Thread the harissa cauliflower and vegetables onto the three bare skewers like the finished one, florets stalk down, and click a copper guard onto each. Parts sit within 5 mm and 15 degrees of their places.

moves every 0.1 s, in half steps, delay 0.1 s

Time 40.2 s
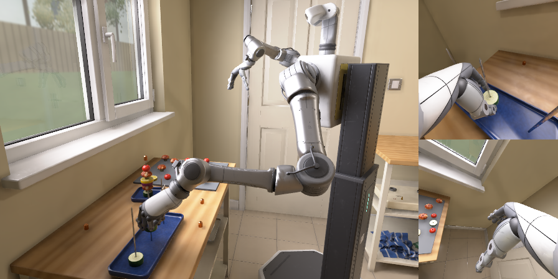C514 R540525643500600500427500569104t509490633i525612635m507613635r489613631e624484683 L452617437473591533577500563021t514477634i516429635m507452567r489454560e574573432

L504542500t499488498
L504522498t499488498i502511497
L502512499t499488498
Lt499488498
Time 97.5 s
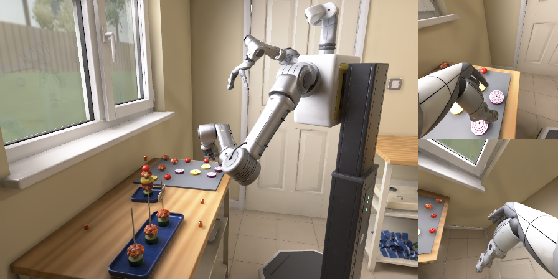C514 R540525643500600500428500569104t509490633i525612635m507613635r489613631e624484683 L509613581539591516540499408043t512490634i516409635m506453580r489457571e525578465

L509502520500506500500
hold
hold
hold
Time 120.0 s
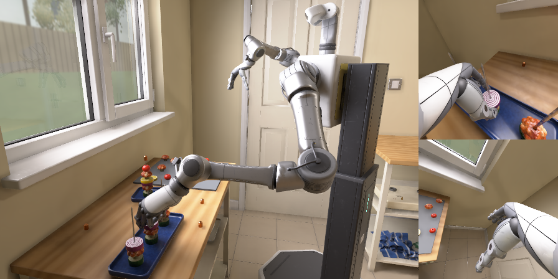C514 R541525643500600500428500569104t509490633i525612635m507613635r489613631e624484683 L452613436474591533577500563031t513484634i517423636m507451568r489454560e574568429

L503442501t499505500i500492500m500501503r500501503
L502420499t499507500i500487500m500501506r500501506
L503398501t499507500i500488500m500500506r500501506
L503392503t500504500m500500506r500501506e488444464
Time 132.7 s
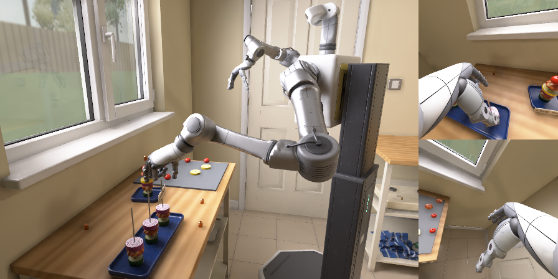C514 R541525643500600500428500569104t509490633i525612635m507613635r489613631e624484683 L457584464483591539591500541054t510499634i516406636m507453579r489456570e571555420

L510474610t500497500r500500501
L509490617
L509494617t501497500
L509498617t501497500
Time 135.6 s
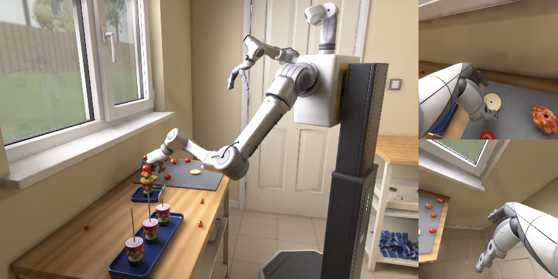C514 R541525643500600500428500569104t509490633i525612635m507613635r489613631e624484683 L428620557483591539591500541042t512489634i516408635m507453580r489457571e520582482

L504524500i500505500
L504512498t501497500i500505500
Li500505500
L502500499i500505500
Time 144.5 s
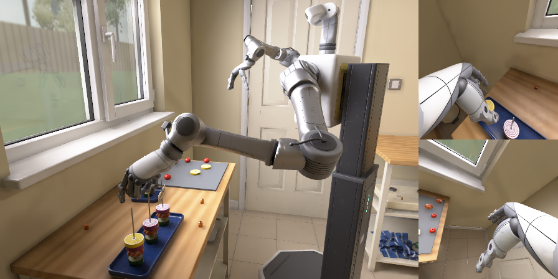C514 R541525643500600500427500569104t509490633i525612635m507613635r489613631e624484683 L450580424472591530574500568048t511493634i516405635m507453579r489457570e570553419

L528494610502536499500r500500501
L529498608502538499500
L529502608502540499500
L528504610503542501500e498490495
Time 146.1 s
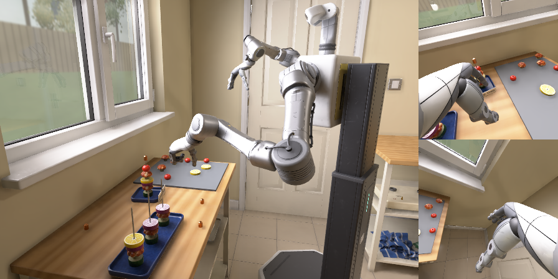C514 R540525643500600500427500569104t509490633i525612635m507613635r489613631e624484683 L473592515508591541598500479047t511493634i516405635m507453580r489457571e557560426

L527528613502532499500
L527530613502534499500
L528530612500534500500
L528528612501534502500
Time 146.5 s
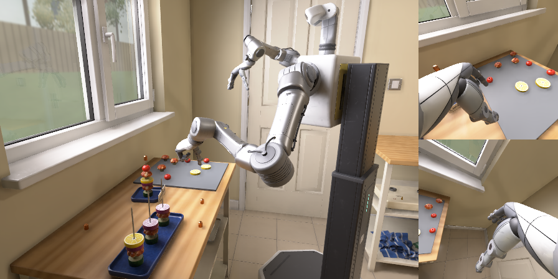C514 R540525643500600500428500569104t509490633i525612635m507613635r489613631e624484683 L479598538519591538590499457047t511493634i516405635m507453580r489457571e545566435

L527528615503534501500
L527528615502534499500
L527530615502534499500
L527530613500534500500
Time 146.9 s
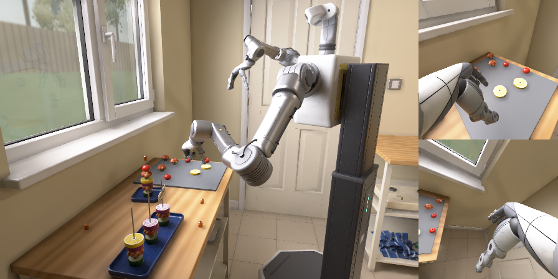C514 R541525643500600500428500569104t509490633i525612635m507613635r489613631e624484683 L485605561527591532578499437047t511493634i516405635m507453580r489457571e532571448

L527528615501534502500
L527528615503532501500
L527526609502530499500
L524524597502528499500
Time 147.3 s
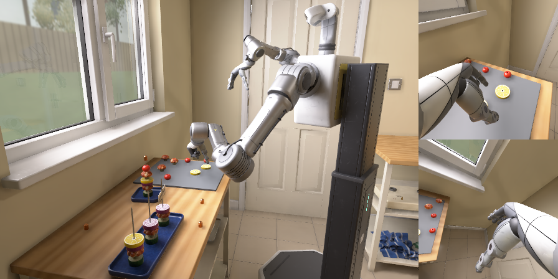C514 R540525643500600500428500569104t509490633i525612635m507613635r489613631e624484683 L490611583534591525561500421047t511493634i516405635m507453580r489457571e521575465

L519516572501522502500
L513510544501514502500
L507504521
L503500507
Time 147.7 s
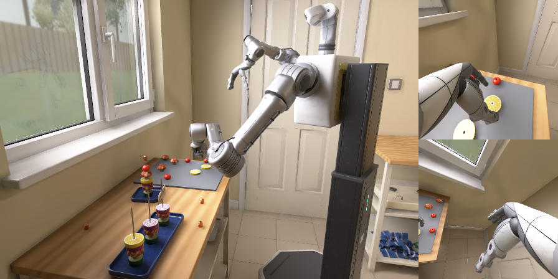C514 R541525643500600500427500569104t509490633i525612635m507613635r489613631e624484683 L494615596536591520549500413047t511493634i516405635m507453580r489457571e515577479

hold
hold
hold
L502514499t500498500i500504500
L503532501t501497500i500505500
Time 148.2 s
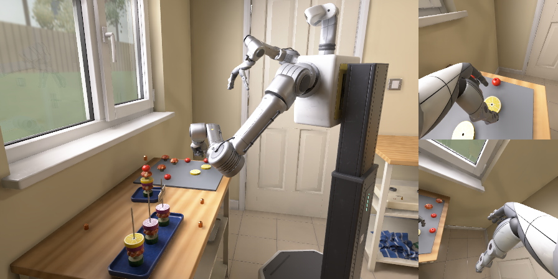C514 R541525643500600500428500569104t509490633i525612635m507613635r489613631e624484683 L494615597537591521549500413047t511493634i516405635m507453580r489457571e515577480

L503542501i500505500
L502542499t501497500i500505500
L502534499t501497500i500505500
L502524499i500505500
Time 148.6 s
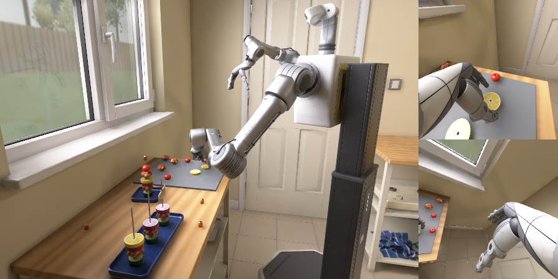C514 R541525643500600500428500569104t509490633i525612635m507613635r489613631e624484683 L494622597537591520549500413041t512490634i516411635m507453580r489457571e517579481

L502512499500500500500t501498500i500505500
Lt501498500i500505500
Li500505500
Lt501497500i500505500
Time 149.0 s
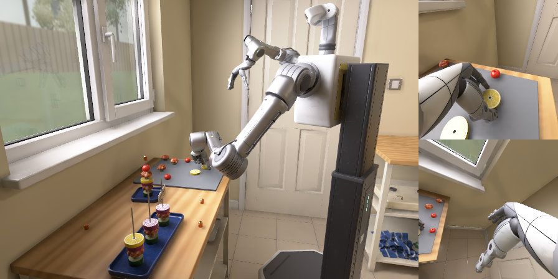C514 R541525643500600500427500569104t509490633i525612635m507613635r489613631e624484683 L494626597537591520549500413036t512488634i516417635m507453580r489457571e518580481

Li499500500
Li500503500
Lt500493500i501507499m500500498r500499498
L503498501t500489499i501512498m500500496r500500497
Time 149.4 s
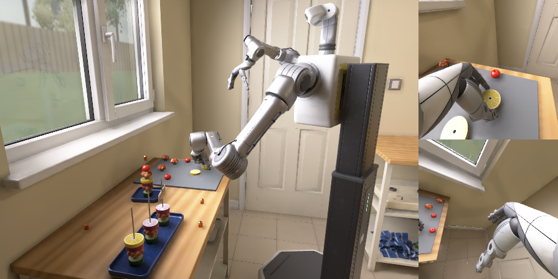C514 R541525643500600500427500569104t509490633i525612635m507613635r489613631e624484683 L494626597537591520549499413035t512487634i516420636m507453580r489457571e518580481

L503488501t500488499i501510498r500500497
L501472497t501486499i501511498m500500497r500500497
L500446485501496502500t501487499i501511498m500500497r500500497
L498430466500490500500t500487499m500500497r500500497
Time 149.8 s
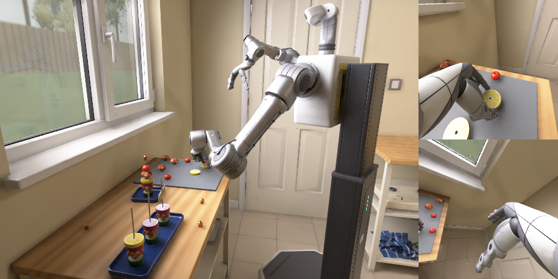C514 R540525643500600500427500569104t509490633i525612635m507613635r489613631e624484683 L494622597537591520549500413032t513485634i517422635m507453576r489456567e517580481

L494430437502480499500t500488499m500500497r500499497
L488442409502472499500t500488499m500500497r500499497
L485456393500468500500t500488499i501512498m500500497r500499497
L484462387500468500500t500488499m500500497r500499497
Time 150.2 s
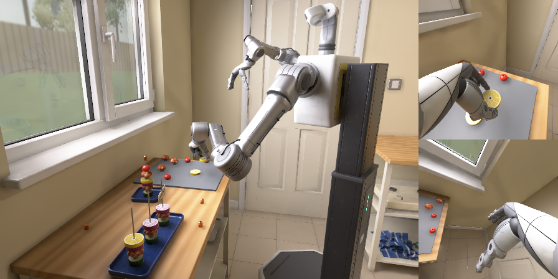C514 R541525643500600500427500569104t509490633i525612635m507613635r489613631e624484683 L491609583533591527562501422031t513485634i516422635m507453572r489456564e520576469

L485466388499466498500t500488499m500499497e556482416
L484468387499466498500t500488499r500499498e561482420
L484468387498466501500t500488499r500499499
L486468386498466501500t500488499m500499499r500499499
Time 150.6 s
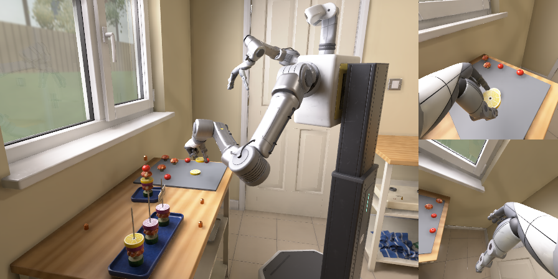C514 R541525643500600500427500569104t509490633i525612635m507613635r489613631e624484683 L487603560526590534579500438032t513485634i516422635m507452568r489454561e531572450

L486466386500464500500t500488498i502511498
L484468387499464498500t500488498
L484468387497466499500t500488499
L484468387498466501500t500488499
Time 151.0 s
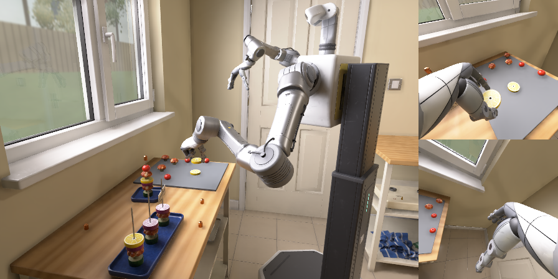C514 R541525643500600500427500569104t509490633i525612635m507613635r489613631e624484683 L483596538517590539591500460032t513485634i517422635m507451568r489454560e545567436

L484468387500464500500t500488499
L486466386500464500500t500488499
L486466386498468501500t500488499
L485468388498470501500t500488499
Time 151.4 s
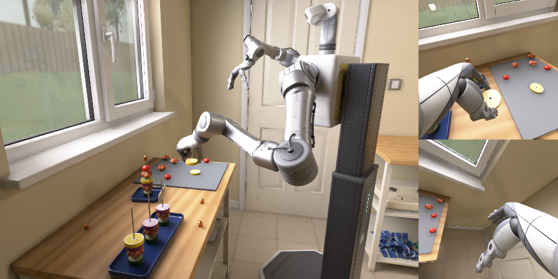C514 R541525643500600500427500569104t509490633i525612635m507613635r489613631e624484683 L479589515507590542598500483032t513485634i517422635m507451568r489454560e559561426

L484470387500470500500t500488499
L483472385500470500500t500488499
L484474387498472501500t500488499
L484474387497470499500t500488499
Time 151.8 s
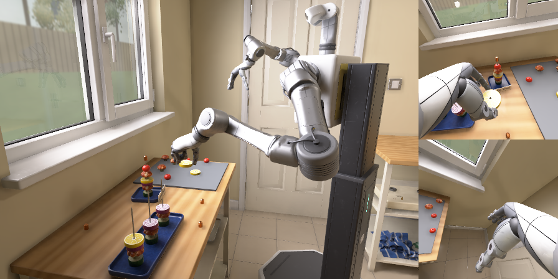C514 R541525643500600500427500569104t509490633i525612635m507613635r489613631e624484683 L474583492499590543600500503032t513485634i517422635m507451568r489454560e571554419

L485476384499468498500t500488499
L485480384500466500500t500488499
L485486384498464501500t500488499
L485490384498462501500t500488499
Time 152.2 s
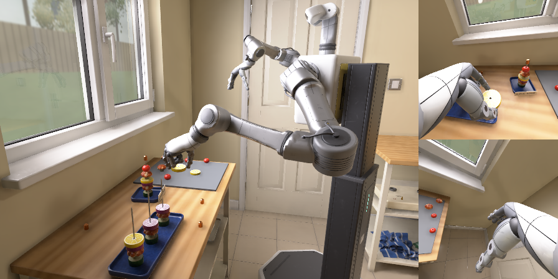C514 R541525643500600500427500569104t509490633i525612635m507613635r489613631e624484683 L470579469490590542597499525032t513485634i517422635m507451568r489454560e579550416

L485494388498462501500t500488499
L485500393498460501500t500488498
L487506403498462501500t500488498
L492508418500464500500t500488499
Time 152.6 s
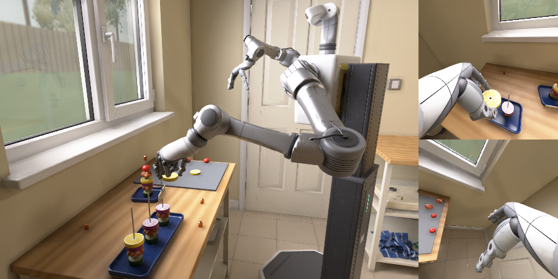C514 R541525643500600500427500569104t509490633i525612635m507613635r489613631e624484683 L466578446479591537587500550032t513485634i517422635m507451568r489454560e584551417

L494508443500474500500t500488499
L498506466498482501500t500488499
L500504485t500488499
Lt500488499
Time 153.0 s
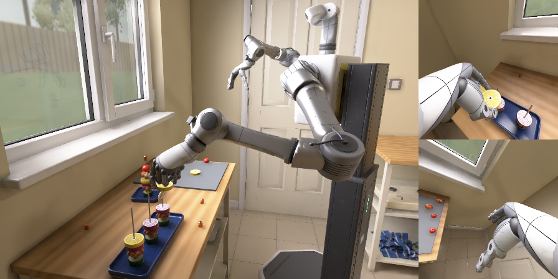C514 R540525643500600500427500569104t509490633i525612635m507613635r489613631e624484683 L464580435473591533578500563032t513485634i517422635m507451568r489454560e584554419

Lt500488499
Lt500488499
Lt500488499
Lt500488499
Lt500488499
Lt500488498
L502498499t500488498
L491498500t500488499
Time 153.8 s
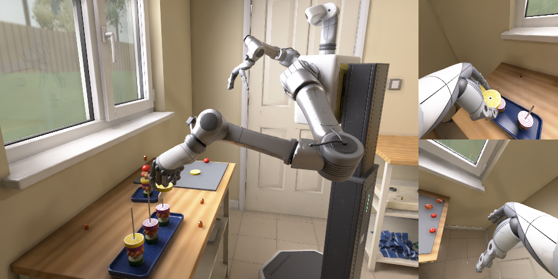C514 R541525643500600500427500569104t509490633i525612635m507613635r489613631e624484683 L464580435473591533577500563032t513485634i517422635m507451568r489454560e584555419

L479496503t500488499
L465498505t500488499e459494496
L456500504t500488499
L456500504t500488499
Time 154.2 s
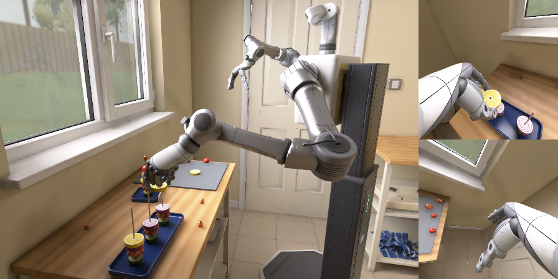C514 R541525643500600500427500569104t509490633i525612635m507613635r489613631e624484683 L459581436473591533577500563032t513485634i517422635m507451568r489454560e579554419

L464498503t500488499
L478502501t500488499
L494506501t500488499
L502514499t500488499
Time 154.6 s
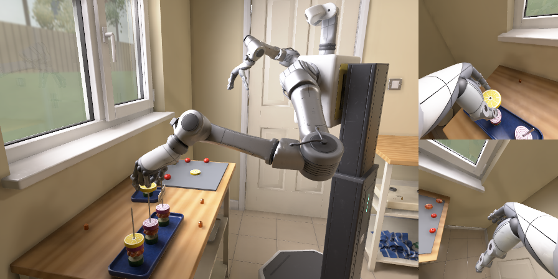C514 R540525643500600500427500569104t509490633i525612635m507613635r489613631e624484683 L452582436474591533577500563032t513485634i517422635m507451568r489454560e572554419

L504520500t500488498
L503536501t500488498
L503554501t500488499
L502576499t500488499
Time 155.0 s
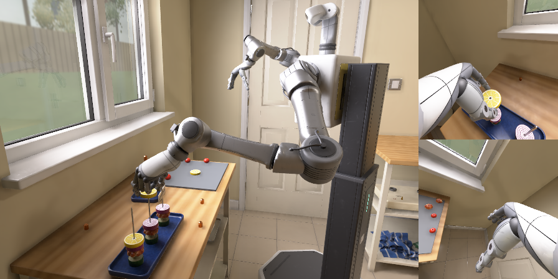C514 R541525643500600500428500569104t509490633i525612635m507613635r489613631e624484683 L452588437473591533578500563032t513485634i517422635m507451568r489454560e572557421

L502588499t500488499
L504578500t500488499
L504556500t500488499
L504536500t500488499e500514511
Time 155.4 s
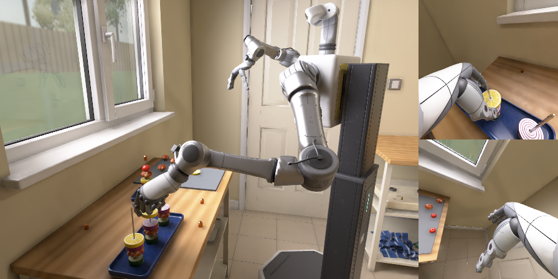C514 R540525643500600500427500569104t509490633i525612635m507613635r489613631e624484683 L452604436473591533578500563032t513485634i517422635m507451568r489454560e574566426

L503522501t500488499
L503514501t500488499
L502508499t500488499
Lt500488498
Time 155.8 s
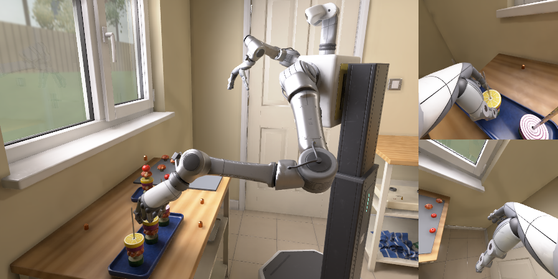C514 R541525643500600500427500569104t509490633i525612635m507613635r489613631e624484683 L452609437473591533577500563032t513485634i517422635m507451568r489454560e574568428

Lt500488498
Lt500488499
Lt500488499
L503498501t500491499i501508498
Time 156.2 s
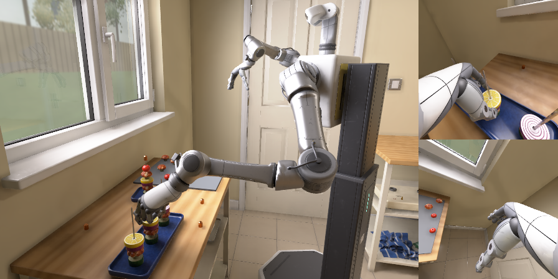C514 R541525643500600500427500569104t509490633i525612635m507613635r489613631e624484683 L452609436473591533577500563032t513485634i517422635m507451568r489454560e574568429

L503500501t500497500i500503500
Lt500500499i500499500
Lt500501500
L504492498
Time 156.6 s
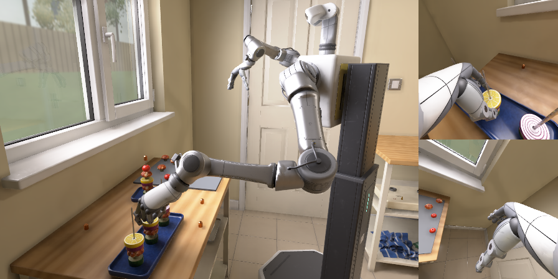C514 R540525643500600500427500569104t509490633i525612635m507613635r489613631e624484683 L452610436473591533577500563034t513486634i517420636m507451568r489454560e574569429

L504480498t500501500i500499500
L503466501t500502500i500497500
L503442501t499506500i500491500m500501504r500501503
L503418501t499508500i500488500m500501506r500501506
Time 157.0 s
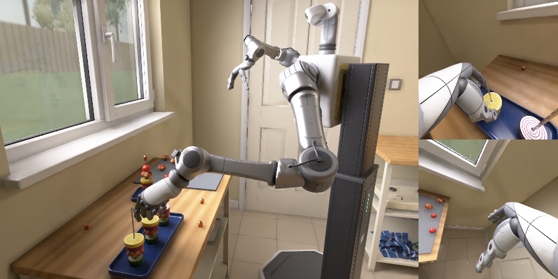C514 R541525643500600500427500569104t509490633i525612635m507613635r489613631e624484683 L452605436473591533577500563037t512488634i517418636m507451568r489454560e574567428

L503396501i500489500m500500506r500501506
L504392509500502500500t500503500m500500507r500501506e484444465
L509408540500510500500t500499500m500500506r500501505
L515434572500520500500m500501505r500501504
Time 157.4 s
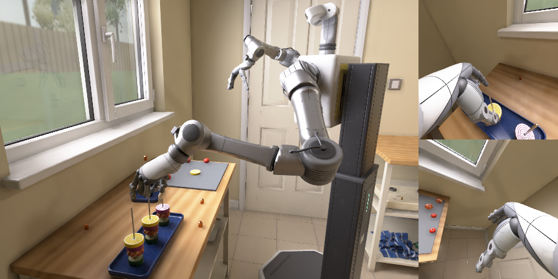C514 R541525643500600500427500569104t509490633i525612635m507613635r489613631e624484683 L452585438473591533578500563050t511495634i517406636m507452576r489455568e573559422

L518466584502530499500t500498500r500501503
L515490583502538499500i499500500
L516508589502540499500m500500501
L519516597500538500500
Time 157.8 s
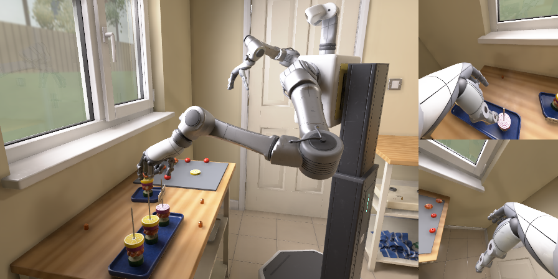C514 R541525643500600500428500569104t509490633i525612635m507613635r489613631e624484683 L455580455481591538589500545048t511493634i516406636m507453580r489457571e571553419

L521522607500534500500
L521524611500530500500e478514510
L521526611502526499500e473518514
L522528608502524499500
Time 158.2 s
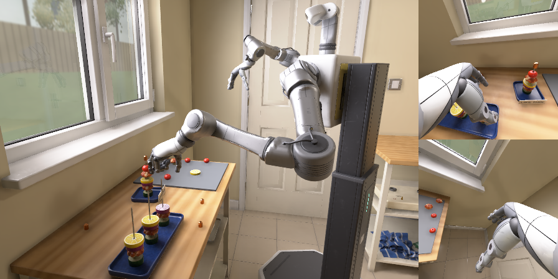C514 R541525643500600500427500569104t509490633i525612635m507613635r489613631e624484683 L460585476490591540597500523048t511493634i516406636m507453580r489457571e568555420

L522528608503524501500
L522528608503522501500
L522528608500520500500
L521530607500520500500
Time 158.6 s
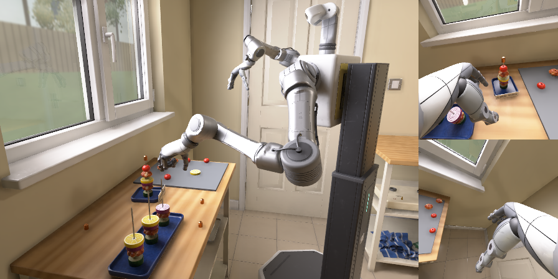C514 R541525643500600500427500569104t509490633i525612635m507613635r489613631e624484683 L464591499497591542600500508048t511493634i516406636m507453580r489457571e562561425

L522530608502524499500
L522530608502526499500
L521528607500528500500
L520530607500530500500
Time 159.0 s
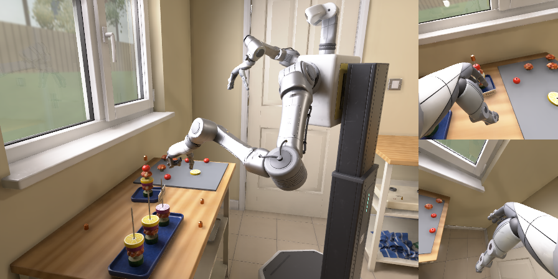C514 R541525643500600500428500569104t509490633i525612635m507613635r489613631e624484683 L469598521504591542600500491048t511493634i516406636m507453580r489457571e554568433

L520530607502530499500
L520530607503530501500
L522530608501530502500
L522530608500530500500
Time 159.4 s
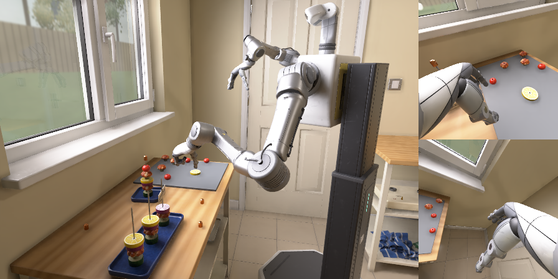C514 R540525643500600500428500569104t509490633i525612635m507613635r489613631e624484683 L473604543513591540595500470048t511493634i516406636m507453580r489457571e545574443

L520530609502528499500
L520530607502528499500
L518528599500526500500
L518524588500524500500
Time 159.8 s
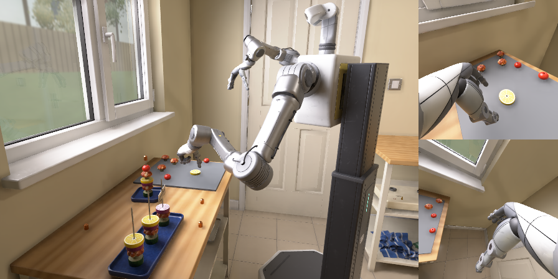C514 R540525643500600500428500569104t509490633i525612635m507613635r489613631e624484683 L477611565521591537588499452048t511493634i516406636m507453580r489457571e535579456

L513518564503518501500
L509510540503512501500
L506502517
hold
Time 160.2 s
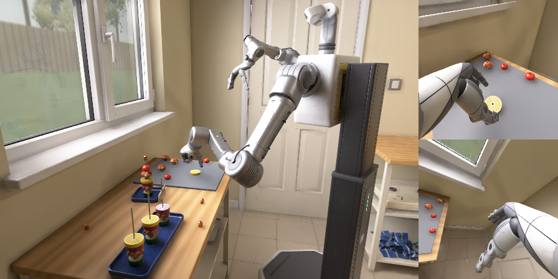C514 R541525643500600500427500569104t509490633i525612635m507613635r489613631e624484683 L480615577525591534581500442048t511493634i516406636m507453580r489457571e529581465

hold
hold
hold
L503514501t500497500i500503500
L503532501t501495500i501504500
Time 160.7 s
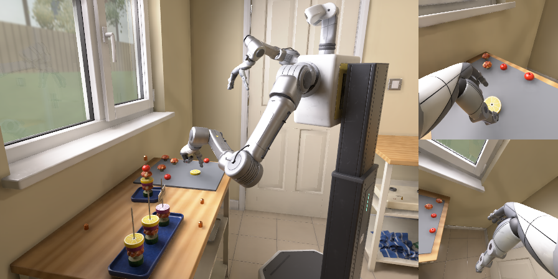C514 R541525643500600500428500569104t509490633i525612635m507613635r489613631e624484683 L480615577525591535581500442048t511493634i516406636m507453580r489457571e529581466

L503542501
L502542499t500496500i500504500
L502534499t501496500i500505500
L504524498
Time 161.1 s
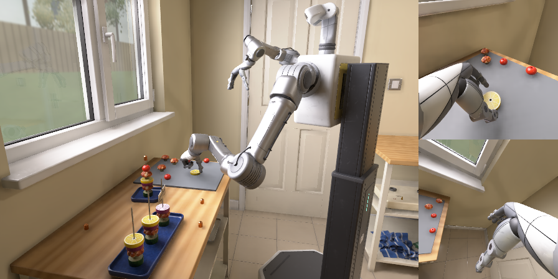C514 R541525643500600500427500569104t509490633i525612635m507613635r489613631e624484683 L480624577525590535581500442040t512488634i516411636m507453580r489457571e531583467

L504512498t501497500i500505500
Li500505500
Li500505500
Lt500498501i500505500
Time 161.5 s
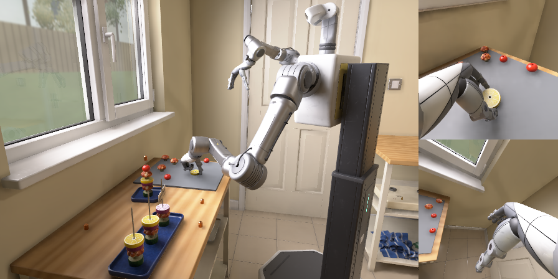C514 R541525643500600500427500569104t509490633i525612635m507613635r489613631e624484683 L480626577525590535581500442034t513485634i516417636m507453580r489457571e532584467

Lt501497501i500505500
Li500505500
Lt501496500i500501500
L503500501i500504499m500500499
L503488501t500492499i500508498m500500497r500500497
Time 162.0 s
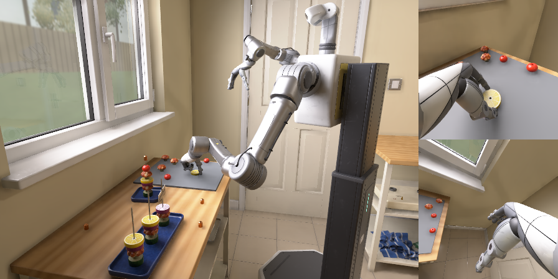C514 R541525643500600500427500569104t509490633i525612635m507613635r489613631e624484683 L480626577525591534581499442031t513485634i516421636m507453580r489457571e532584467

L501472497t500488498i501512497m500500496
L499444483501496502500t500489498i501511498r500500497e485482481
L499426463500490500500t501488498i502512498m500500497r500500497
L498426433500482500500t500488498m500500497r500500497
